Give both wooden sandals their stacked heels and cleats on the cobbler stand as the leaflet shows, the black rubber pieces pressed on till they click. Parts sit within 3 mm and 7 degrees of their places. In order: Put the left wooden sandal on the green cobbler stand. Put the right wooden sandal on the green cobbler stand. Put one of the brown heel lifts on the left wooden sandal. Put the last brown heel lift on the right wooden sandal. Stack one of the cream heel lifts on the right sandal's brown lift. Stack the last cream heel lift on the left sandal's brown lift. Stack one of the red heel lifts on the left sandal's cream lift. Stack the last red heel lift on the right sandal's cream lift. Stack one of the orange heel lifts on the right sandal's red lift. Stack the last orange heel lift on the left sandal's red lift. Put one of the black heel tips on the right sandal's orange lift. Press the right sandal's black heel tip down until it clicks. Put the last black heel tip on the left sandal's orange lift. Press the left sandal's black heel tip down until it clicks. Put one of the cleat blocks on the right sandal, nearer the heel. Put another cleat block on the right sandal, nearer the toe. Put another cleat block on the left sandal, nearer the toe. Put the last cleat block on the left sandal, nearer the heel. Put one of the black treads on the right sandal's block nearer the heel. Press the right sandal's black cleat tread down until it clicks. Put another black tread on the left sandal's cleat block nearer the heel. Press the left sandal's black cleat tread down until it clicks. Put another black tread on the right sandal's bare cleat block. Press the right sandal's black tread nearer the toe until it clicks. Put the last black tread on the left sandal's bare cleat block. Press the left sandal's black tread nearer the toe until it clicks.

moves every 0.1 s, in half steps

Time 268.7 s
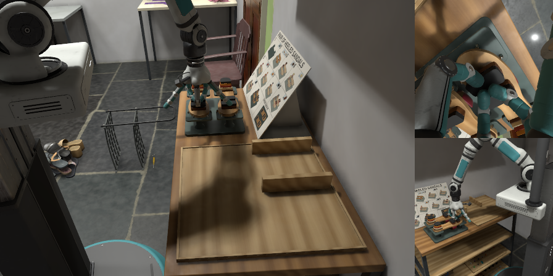C534 R486633506500600500498500600011t500487632i613463629m508511632r492511632l388464630e448483470

Rt500501500m499500500r501500500
Rt500503499i499501501m498498499r502498499l499499499
R499502497t500501500i500500499m499499500r501499500l496498496
R499508497t500501500i500500499m500499500l496499496
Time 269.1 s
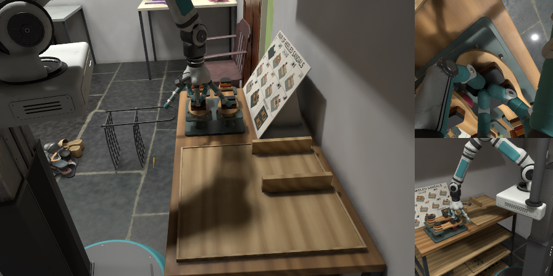C534 R486633506500600500498500600008t500489631i612464630m507510632r493510632l390464632e448483470

R499512497t500504498i497501502m498497498r502497498l499500499
R498512499t500500501i501500499m499499501r500499501l498499498
R498516496498500499500t500500501i501500500m499500500r500499500
R497520493t500501499i499500501m498499499r502498499l499500499
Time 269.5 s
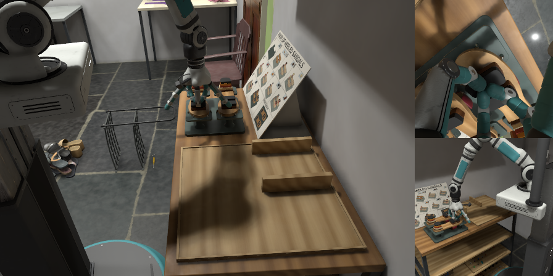C534 R487634507500600501498499600004t500491630i611464630m507508631r493508631l391464632e449484471

R497524493t500503498i495502505m497498498r503497498l504501503
R497528493i494502505l506502505
R495528492t500502500i494502505m496499500l506502505
Rt500502500i494502505m495499500r503498500l503501502
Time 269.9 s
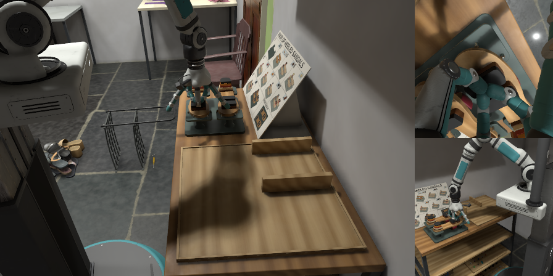C534 R487635507501600501498499600001t500493627i607466634m508505627r494507627l398467638e449485471

Rt500503499i494502505m495498500r503497500l502501501
Ri494502504
Ri494502504l504501502
R494520490i494502504l506502504
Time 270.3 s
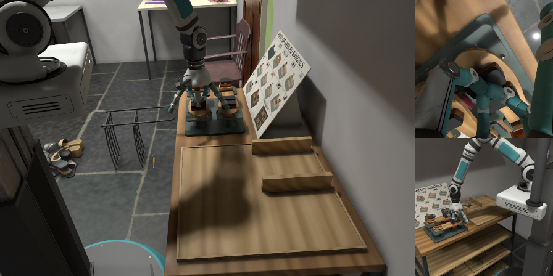C534 R487635507501600501498499600000t500493627i599468640m507504627r494507627l401468640e449485471

R494512490i494502504l506502504
R494500490
R494486490
R495472492t500502499i499500500m496500500r503498500
